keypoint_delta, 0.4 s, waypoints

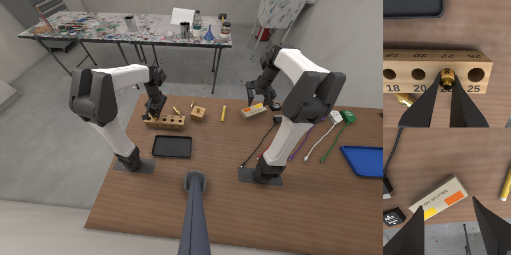R 345 509 458, 1 100 3, -100 1 2, 75. L -194 560 414, -1 100 -2, -96 -1 28, 21. Camera 1431, 0 85 53, 100 0 0

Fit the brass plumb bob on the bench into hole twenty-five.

L500500500478500506524500493
